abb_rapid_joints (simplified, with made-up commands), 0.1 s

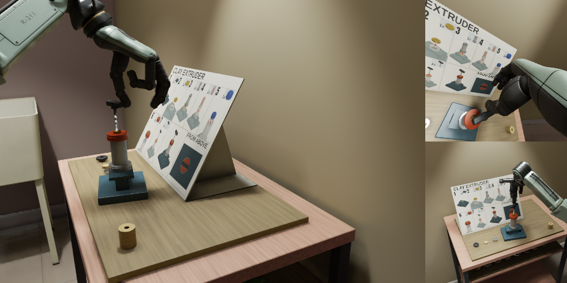R joints -52 19 105 -31 -100 45, 497 383 237, 0 0 -100, 100 -9 0, 44, tips 24 25 148, 31 88 150, 8 89 150, -13 48 80. Torso joints 806. Camera 544 -419 376, 14 95 -29, 99 -15 -1
MoveAbsJ [-52.0,19.0,104.8,-30.9,-99.7,45.1], v10, fine, tool0;
g_MoveTo 44.1;
Set_thumb [23.8,25.2,148.4];
Set_index [30.9,88.3,149.7];
Set_middle [8.4,88.6,150.0];
Set_ring [-13.2,48.4,79.7];
Set_torso [806.0];

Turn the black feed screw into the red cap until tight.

MoveAbsJ [-52.5,16.0,109.1,-31.3,-101.0,44.5], v200, fine, tool0;
g_MoveTo 43.1;
Set_thumb [19.8,26.2,148.4];
Set_index [30.6,87.5,149.6];
Set_middle [8.4,89.2,149.8];
Set_ring [-13.2,48.4,79.8];
